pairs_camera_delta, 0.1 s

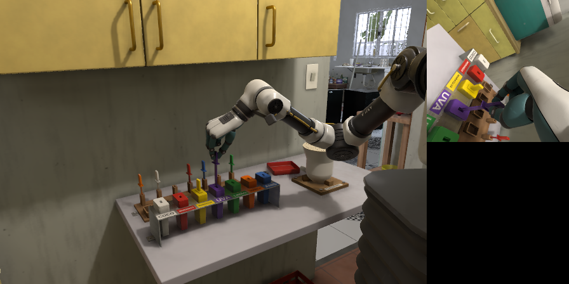R 7 40 935, -20 83 52, -89 7 -46, 0, tips 15 37 124, 16 55 125, 7 45 63, -10 42 56, -22 41 51. Base. Camera 517, -3 -96 -28

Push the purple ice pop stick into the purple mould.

position x=+0 y=+15 z=+4 grip=+1 thumb thumb_x=+2 thumb_y=+13 thumb_z=-5 index index_x=+3 index_y=-12 index_z=-5 middle middle_x=+0 middle_y=-1 middle_z=+1 ring ring_x=+0 ring_y=+0 ring_z=+0 little little_x=+0 little_y=+0 little_z=+0 | base forward=+0 left=+0 turn_left=+0.0
